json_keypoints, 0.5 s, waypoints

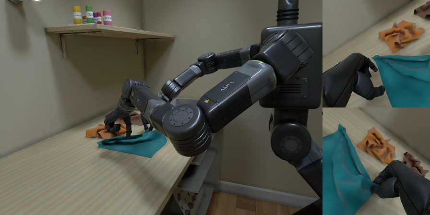R 545 -27 824, 0 11 -99, 100 1 0, 0, tips 15 38 125, 17 52 126, 7 45 63, -10 43 56, -22 42 51. L 563 180 873, -2 -19 -98, -100 4 1, 27, tips 15 -18 124, 15 -76 125, 6 -44 74, -10 -41 66, -21 -39 60. Base. Camera 84 926 1191, 37 -90 -24, -93 -38 -2
{"right": {"points": [544.9, -39.7, 943.4, 534.9, -26.9, 824.1, 554.9, -26.8, 824.1], "thumb": [15.2, 38.2, 125.4], "index": [16.7, 52.2, 125.9], "middle": [6.6, 44.9, 62.7], "ring": [-10.5, 42.8, 55.8], "little": [-22.0, 41.5, 50.8]}, "left": {"points": [565.1, 202.5, 991.3, 539.7, 180.7, 873.7, 586.3, 178.8, 873.3], "thumb": [14.9, -18.1, 124.1], "index": [15.0, -75.7, 125.4], "middle": [6.4, -43.8, 74.1], "ring": [-9.7, -40.5, 66.1], "little": [-21.3, -39.2, 59.9]}, "base": [0.0, 0.0, 0.000]}

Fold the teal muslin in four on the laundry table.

{"right": {"points": [542.5, -39.3, 942.8, 533.9, -27.3, 823.3, 553.9, -27.2, 823.6], "thumb": [18.8, 71.1, 110.6], "index": [22.7, 20.1, 108.8], "middle": [6.6, 44.1, 63.2], "ring": [-9.8, 42.6, 55.9], "little": [-21.3, 40.7, 51.5]}, "left": {"points": [562.4, 196.0, 951.3, 536.8, 174.2, 833.7, 583.6, 172.3, 833.2], "thumb": [14.5, -17.2, 123.7], "index": [14.5, -76.2, 124.6], "middle": [6.4, -43.3, 73.3], "ring": [-9.8, -40.6, 66.3], "little": [-20.9, -39.8, 58.3]}, "base": [0.0, 0.3, 0.000]}
